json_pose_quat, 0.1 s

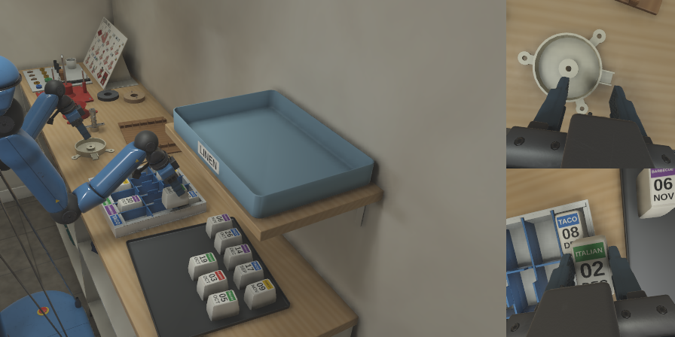R 568 -211 136, 44 -2 -90, -4 -100 1, 46. L 398 349 111, 39 0 -92, 0 -100 0, 55. Base. Camera 21 -1544 1141, 45 71 -54, 86 -51 6
{"right": {"position": [0.568, -0.211, 0.136], "rotation": [0.007, 0.975, -0.019, 0.223], "gripper": 0.046}, "left": {"position": [0.398, 0.349, 0.111], "rotation": [0.000, 0.980, 0.000, 0.198], "gripper": 0.055}, "base": [0.000, 0.000, 0.000]}

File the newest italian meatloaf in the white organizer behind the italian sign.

{"right": {"position": [0.587, -0.162, 0.136], "rotation": [0.004, 0.974, -0.014, 0.224], "gripper": 0.044}, "left": {"position": [0.398, 0.350, 0.111]}}
